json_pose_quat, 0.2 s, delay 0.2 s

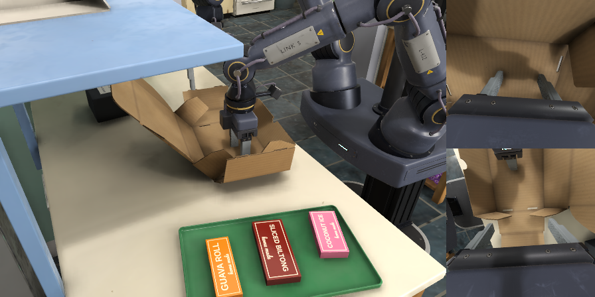R 494 -124 118, 2 20 -98, 99 -11 0, 109. L 507 58 15, 0 0 -100, 12 99 0, 70. Base. Camera 830 718 542, -32 -75 -58, -92 40 -1
{"right": {"position": [0.494, -0.124, 0.118], "rotation": [0.067, -0.743, -0.662, -0.075], "gripper": 0.109}, "left": {"position": [0.507, 0.058, 0.015], "rotation": [0.002, 0.062, 0.998, 0.000], "gripper": 0.070}, "base": [0.000, 0.000, 0.000]}

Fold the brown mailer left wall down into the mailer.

{"right": {"position": [0.495, -0.113, 0.115], "rotation": [0.067, -0.743, -0.661, -0.077]}, "left": {"position": [0.507, 0.059, 0.007], "rotation": [0.001, 0.062, 0.998, 0.001]}}
